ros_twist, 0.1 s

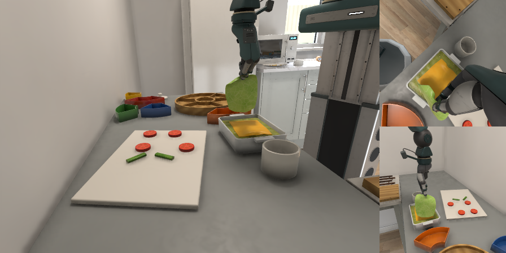R 430 -27 192, -18 -58 -80, 23 76 -60, 0, tips 16 43 125, 17 57 127, 6 44 67. Base. Camera 858 515 283, -39 -85 -36, -90 43 -4

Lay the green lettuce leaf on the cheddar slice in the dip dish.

twist: {linear: {x: -0.005, y: 0.018, z: -0.020}, angular: {x: 0.00, y: 0.00, z: 0.61}}
gripper: {position: 0.001}
thumb: {thumb_x: 0.000, thumb_y: 0.000, thumb_z: 0.000}
index: {index_x: 0.000, index_y: 0.000, index_z: 0.000}
middle: {middle_x: 0.000, middle_y: 0.000, middle_z: 0.000}
cmd_vel: {linear: {x: 0.000, y: 0.000}, angular: {z: 0.00}}
